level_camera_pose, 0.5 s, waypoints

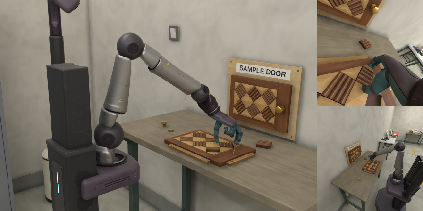R 286 532 1430, 2 100 -1, 99 -2 -11, 62, tips 15 8 124, 24 85 125, 7 85 125, -10 42 58, -22 40 53. Base. Camera 1377, 0 26 97, 100 0 0
R571633608502600499599498489062t500500500i500500500m500500500r500500500l500500500 B500500500

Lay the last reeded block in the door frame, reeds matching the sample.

R584628613502600499597498477069t500497500i500504500m500504500r500498506l500499506 B501500500
